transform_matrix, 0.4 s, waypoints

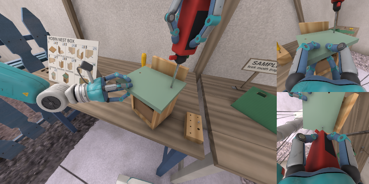R 408 -38 1196, 0 2 -100, 41 -91 -2, 34, tips 0 -24 122, 22 0 122, 0 23 122, -26 0 122. L 394 103 1047, 46 -89 -1, -63 -34 70, 18, tips 0 18 122, 19 0 122, 0 -13 122, -13 0 122. Base. Head 12 42. Camera 156 18 1244, 73 16 -67, 21 -98 0
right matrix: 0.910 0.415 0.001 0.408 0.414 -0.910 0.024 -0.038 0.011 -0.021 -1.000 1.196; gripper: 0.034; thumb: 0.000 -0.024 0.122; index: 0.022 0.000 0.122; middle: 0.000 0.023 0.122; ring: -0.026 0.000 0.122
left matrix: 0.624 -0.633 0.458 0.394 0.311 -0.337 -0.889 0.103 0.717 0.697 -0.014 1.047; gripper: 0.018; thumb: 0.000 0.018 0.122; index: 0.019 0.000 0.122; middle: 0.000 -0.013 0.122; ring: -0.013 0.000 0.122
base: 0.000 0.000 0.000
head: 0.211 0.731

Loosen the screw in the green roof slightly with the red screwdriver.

right matrix: 0.920 0.392 -0.006 0.408 0.393 -0.920 0.020 -0.039 0.002 -0.021 -1.000 1.193; gripper: 0.019; thumb: 0.000 0.015 0.091; index: -0.025 0.000 0.074; middle: 0.003 -0.025 0.073; ring: 0.024 0.000 0.072
left matrix: 0.627 -0.631 0.457 0.394 0.316 -0.330 -0.890 0.101 0.712 0.702 -0.007 1.047; gripper: 0.002; thumb: 0.001 -0.011 0.102; index: -0.025 -0.002 0.059; middle: 0.002 0.032 0.069; ring: 0.029 -0.004 0.064
